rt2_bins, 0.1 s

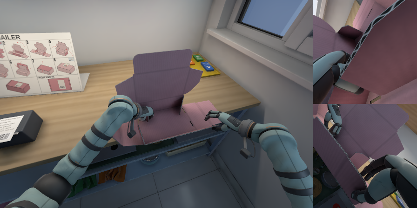R 477 -287 850, 42 26 -87, 74 45 50, 34, tips 13 16 105, 18 63 105, 4 63 106. L 556 -16 815, 30 8 -95, -42 91 -5, 0, tips 16 -35 102, 18 -45 103, 4 -42 101. Base. Head -7 33. Camera 193 -10 1285, 69 -10 -72, -12 -99 3

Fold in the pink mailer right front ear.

0 135 133 132 128 128 141 133 128 127 128 128 130 128 128 130 128 128 128 128 128 128 128 254 128 128 128 128 128 128 128 128 128 128 128 128 128 128
